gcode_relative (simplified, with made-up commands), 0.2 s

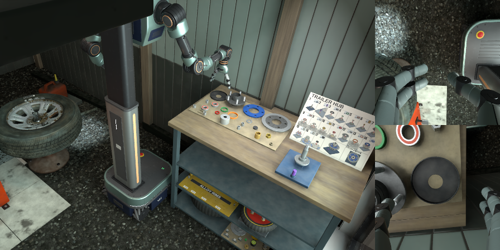R 502 -324 956, 0 0 -100, 6 100 0, 126, tips 0 -75 145, 12 74 147, -12 74 147. L 106 331 718, -2 12 -99, -8 -99 -12, 30, tips 0 24 145, 12 -23 147, -12 -23 147. Base. Camera -1144 -1218 2028, 65 45 -62, 61 -79 6

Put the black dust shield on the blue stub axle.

T1 G91 G1 X-0.6 Y0.4 Z-0.2 A0.0 B0.1 C-0.2 S126.1
T2 G91 G1 X-0.4 Y0.0 Z0.1 A0.0 B0.0 C0.0 S29.7
